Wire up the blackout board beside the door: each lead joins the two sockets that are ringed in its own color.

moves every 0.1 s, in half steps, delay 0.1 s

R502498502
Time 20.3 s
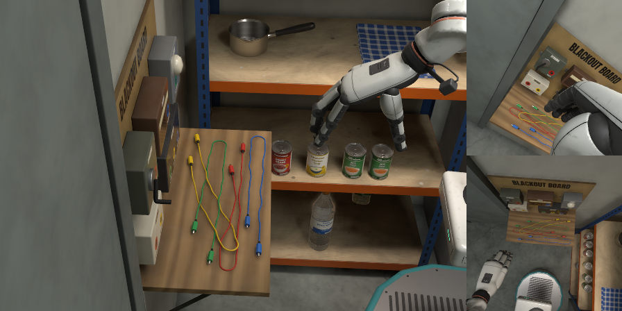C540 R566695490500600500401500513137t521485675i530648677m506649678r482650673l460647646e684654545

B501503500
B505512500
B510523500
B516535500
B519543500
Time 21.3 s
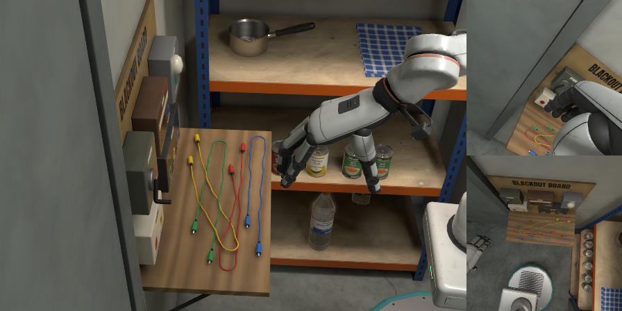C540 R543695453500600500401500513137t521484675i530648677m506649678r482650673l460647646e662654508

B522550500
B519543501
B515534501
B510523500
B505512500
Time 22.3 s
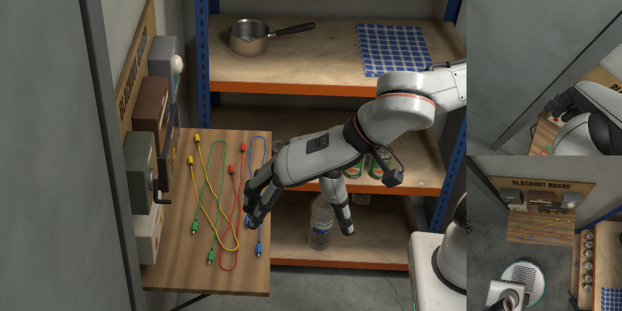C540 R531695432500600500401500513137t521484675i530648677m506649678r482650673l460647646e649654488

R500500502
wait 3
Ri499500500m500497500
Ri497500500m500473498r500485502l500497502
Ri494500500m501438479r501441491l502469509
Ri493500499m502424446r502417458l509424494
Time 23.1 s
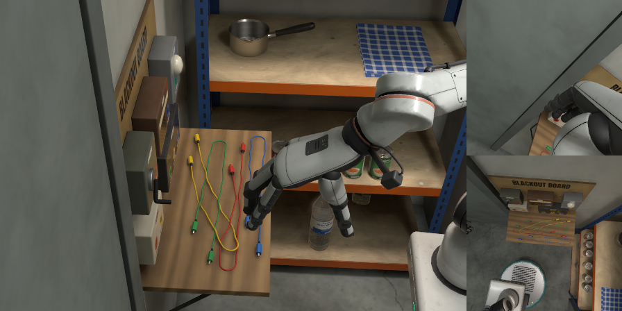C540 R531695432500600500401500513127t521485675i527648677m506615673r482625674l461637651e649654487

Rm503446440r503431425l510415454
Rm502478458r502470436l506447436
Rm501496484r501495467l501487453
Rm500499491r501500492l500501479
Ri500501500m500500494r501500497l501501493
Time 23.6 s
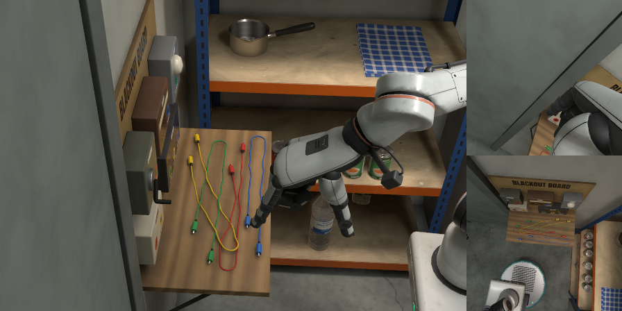C540 R531695432500600500401500513098t521484675i522643678m509562611r485557596l469554591e649654487

R500502508500502500500t500506501i500496500l501501495
R496504516500508500500t500511501i500490500
R489514532500514502500t500513501i500488500
R485528548500516502500t500513500i500489500
R478540563500520502500t499512500i499488500
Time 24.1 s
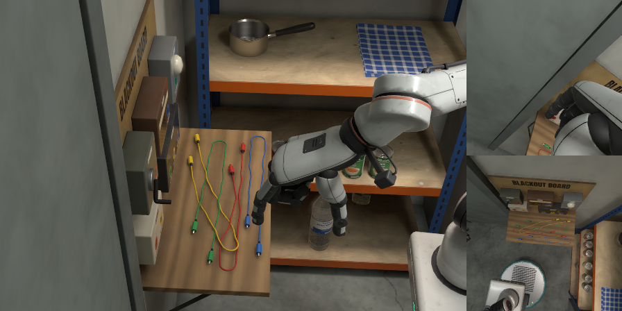C540 R529698437499600500402499520079t522497677i522631678m509562606r486557594l470556585e650654487

R474546575500524502500t499512500i499488500
R471550581500524504500t500513500i500489500
R472550579502522504500t500511500i500489495
R472552579502522504500t500510499i500488488
R470552579502524504500t501509494i502488480
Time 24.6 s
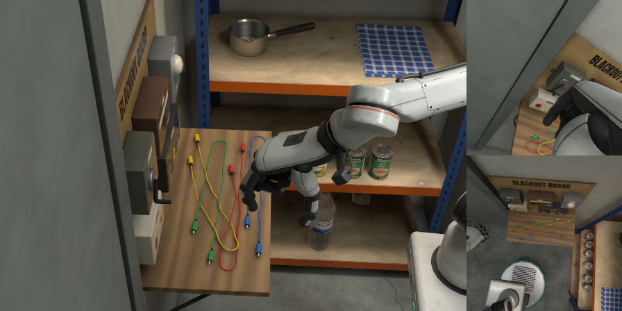C540 R520713459497600500409498542047t521518676i521609672m509562606r486557594l470556585e651654486

R469552581502524506500t501510486i503489484
R470552579502522506500t501508484i502490492
R470552579502522506500t499503491i501490498
R470552579502522506500t501506491i500494500
R470552577502522508500t502511494i501495500
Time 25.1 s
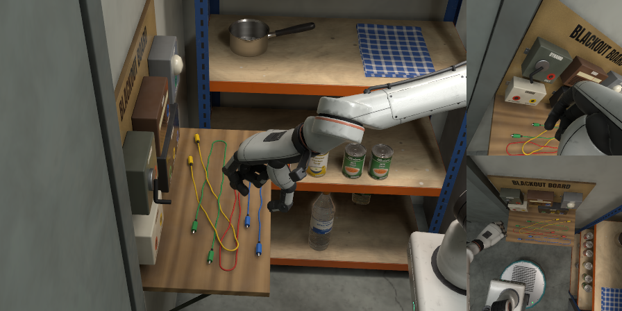C540 R512726478494600500419495558028t522529660i524593657m509562606r486557594l470556585e646654483

R468552579502522508500t502511495
R470552579500520508500t501508499
R468552579500520508500
R468550579500522510500
R468550577500522510500t500501500
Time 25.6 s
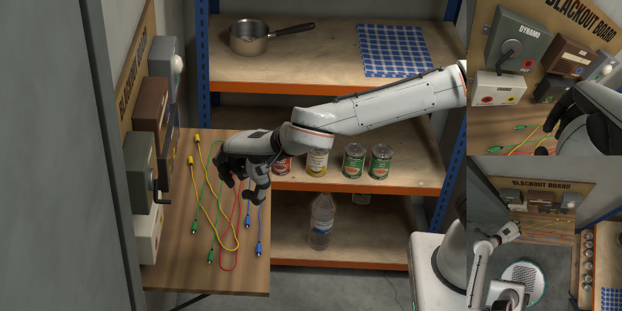C540 R502740500488599500432491573013t524542655i525590657m509562606r486557594l470556585e635654482

R470550577498520510500t500501500
R468550579498520510500t500499500
R466548577498520510500t500500499i500497499m500500499r500500499l500500499
R466550575498520512500t500501500i499499500m500500499r499500500l501500500
R466552577496520512500m500501500
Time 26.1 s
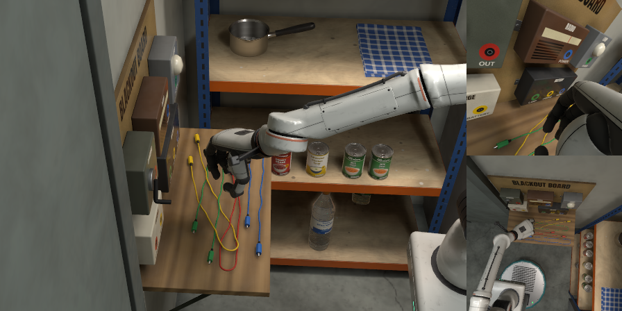C540 R492754521480598499448490585012t524542655i525589657m509562605r486557594l470556584e620656485

R466550577496520512500i500501500m500500501
R466546577494520512500
R466546575494518514500
R464548575494520514500
R462550575492522514500
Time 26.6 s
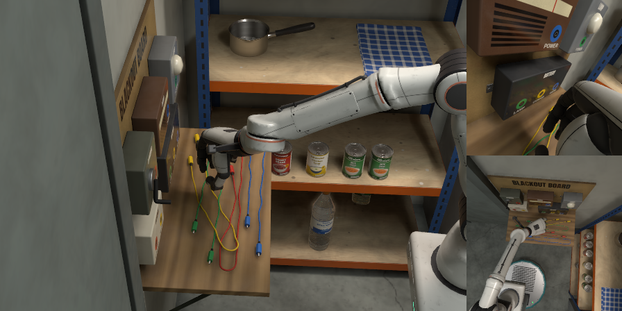C540 R482768541470595497465492593011t524543655i525590657m509562606r485557594l470556585e604663493

R466544569490520514500
R470538559490518514500
R477530543492516512500
R483520525494514510500
R492508512
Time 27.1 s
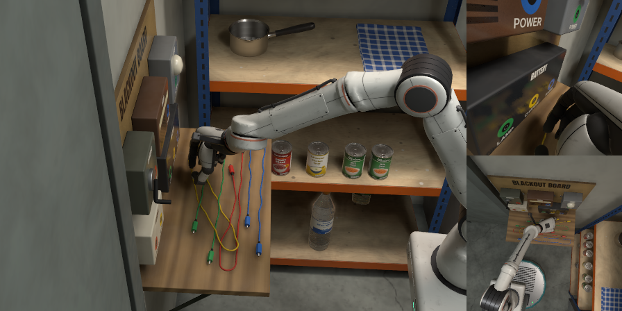C540 R473779557459591492482500598011t524543655i525590657m509562606r485557594l470556585e593670500

hold
hold
hold
R500500498500502500500
hold
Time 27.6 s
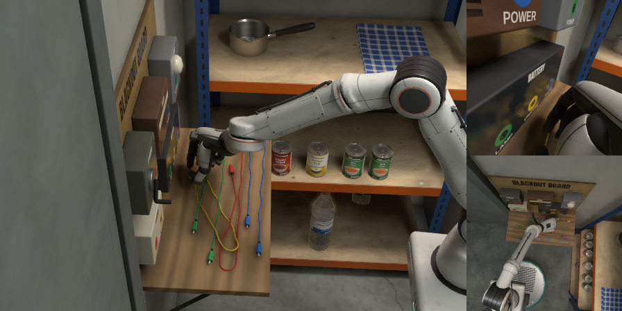C540 R472780558458591493484500599011t524543655i525590657m509562606r485557594l470556585e592671500

R498506500
R492516502500500502500
R486526504
R484530504
R488526502500502500500
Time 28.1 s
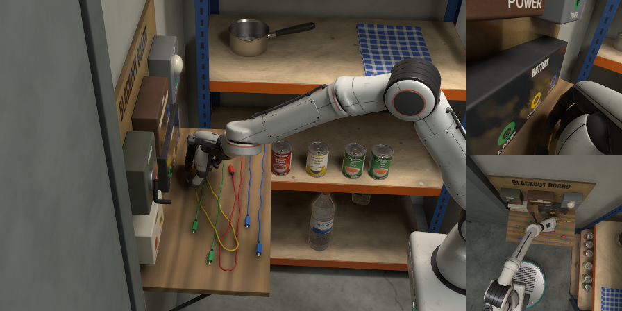C540 R469784558458590493484500599011t524543655i525590657m509562606r485557594l470556585e588674502

R490518500
R496508500502500494500
R506502500505500480500
R518500499503500480500
R532498495500500488500
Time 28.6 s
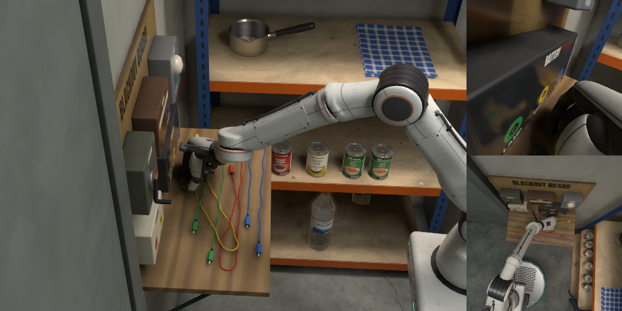C540 R469788559466594495485500599011t524543655i525590657m509562606r485557594l470556585e585677502

R542496497
R544496497
R544498497
R544500497
R532494499500500500500
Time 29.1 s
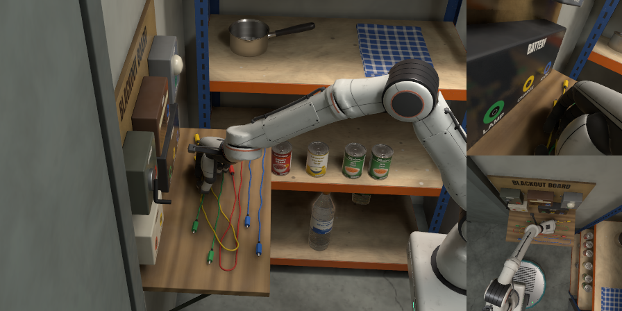C540 R480788558469595495485500599011t524544655i525590657m509562606r485557594l470556585e592671500

R516484498
R506474500502508500500
R506466504502520504500
R510466508504530506500
R512476512504532504500
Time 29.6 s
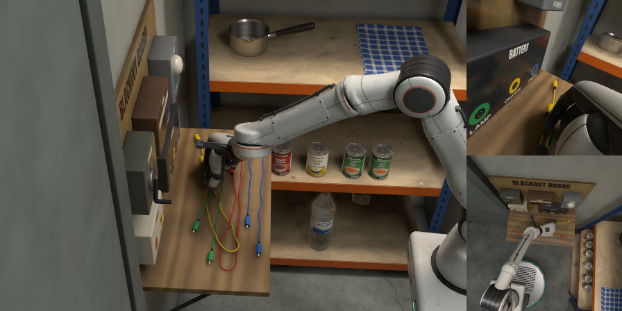C540 R484782559465594501498498600011t524544655i525590657m509562606r485557594l470556585e595669498

R514484514504534504500
R517488519504534506500
R519492521504534506500
R519494523502534506500
R517496521502534508500
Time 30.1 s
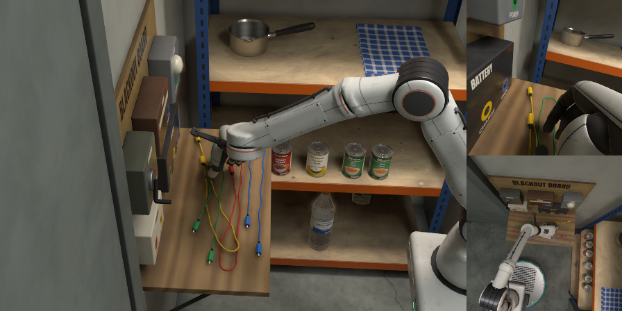C540 R488779564463592514527497596011t524544655i525590657m509562606r485557594l470556585e592670497

R517498519502534508500
R514500516502532508500
R510502512502530508500
R506502508502526506500
R504502504500522504500
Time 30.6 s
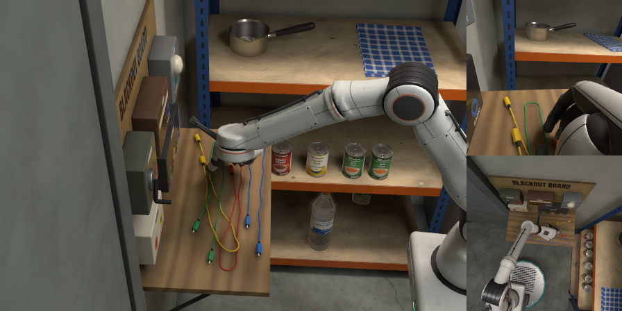C540 R491779570462588527557499582011t524544655i525590657m509562606r485557594l470556585e587674498

R502500502500514502500
hold
hold
hold
hold
hold
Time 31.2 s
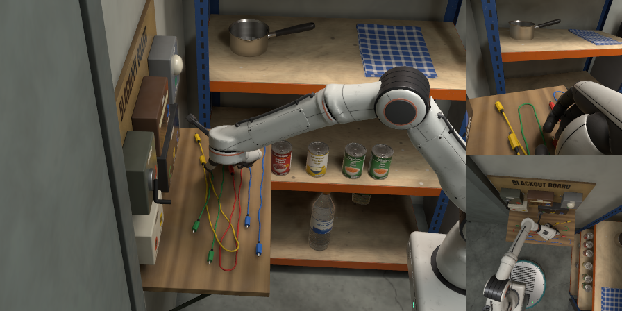C540 R491779570463588529562500579011t524544655i525590657m509562606r485557594l470556585e585676498

R502496500
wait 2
R500500502500500502500
R490506508498506506500
R480514513496514510500
R471518519496518514500
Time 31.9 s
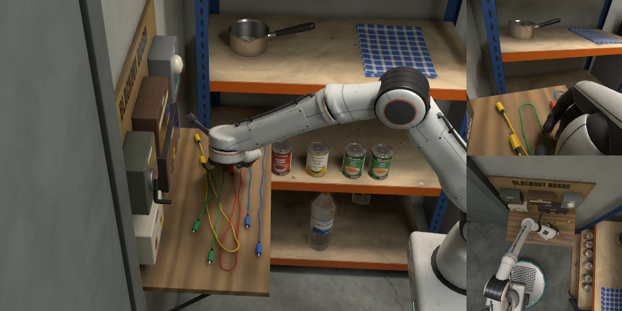C540 R489780571461587530564503576011t524544655i525590657m509562606r485557594l470556585e583678499

R467520521496520516500
R469518521496518514500
R473518519496514512500
R482514515498508508500
R490510512
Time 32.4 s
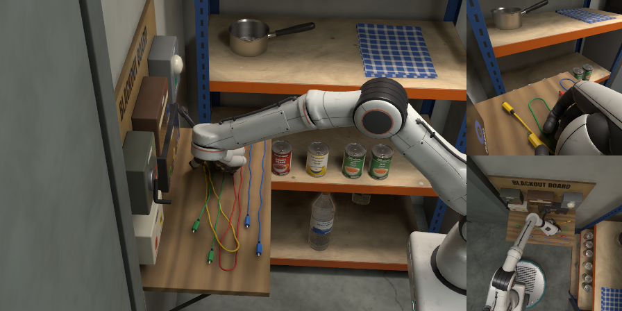C540 R481785577456584533575514565011t524544655i525590657m509562606r485557594l470556585e575687503

R494508508
R498506506r501500500
hold
hold
Ri499501500
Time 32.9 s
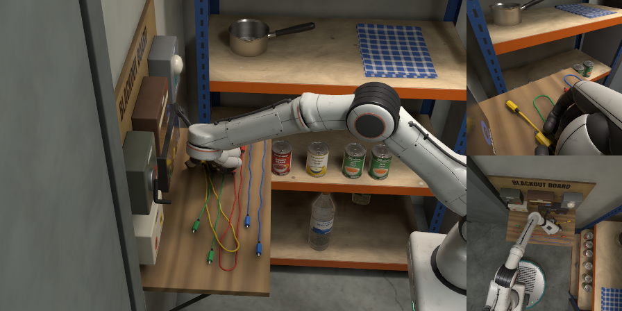C540 R479787578456584533575514564011t524544655i525589656m509562606r486557594l470556585e574688504

R500498500r499500500
hold
hold
Rt500503499i500498500
R502496500498502500500t500505499i500495500
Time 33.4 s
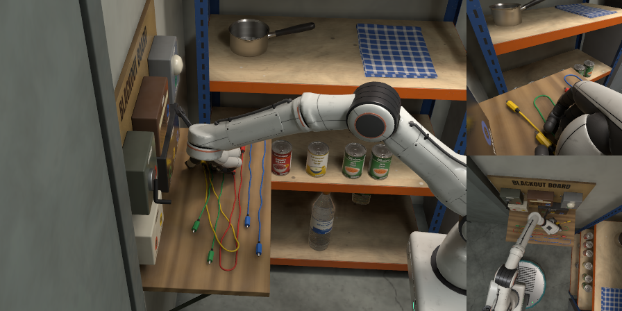C540 R479787578456584533575514565011t524544655i525590656m509562606r486557594l470556585e574689504

Rt500505500
R502498500500500500500i500495500
Rt500502500i501495500
Rt500502500i501495500
Rt500503500i501495500
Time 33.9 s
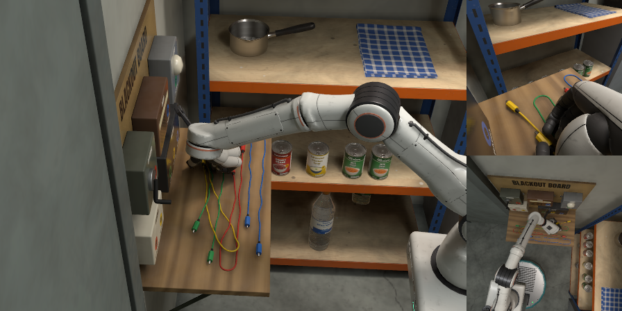C540 R479787579456584532575515564002t524549655i526583657m509561606r486557594l470556585e574689504

Rt500503500i500495500
R502502500t500500499i500499499
R502504500t500502498i500498498m500500498r500501498l500500498
R502506500t501504497i501496497m500499495r500500496l500500496
R502504500r500500496l501500496
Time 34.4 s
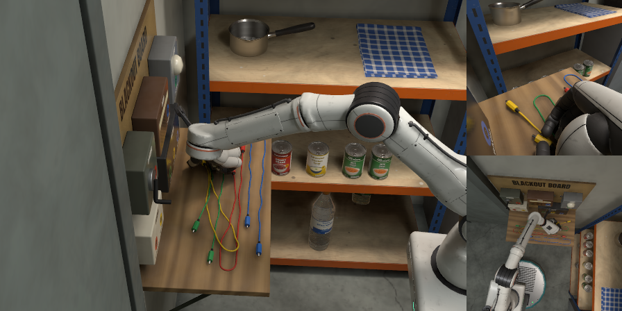C540 R479788579456584533575515564000t524550654i526580656m509561603r486557592l470556583e574689504

Rt501505498i501495498m500500495r500500496l501501496
Rm500500495r500500496l501501496
Rr500501496
Rt500506498i500495498m500500496r500501496l500501497
Rm500500496r500501496l500501497
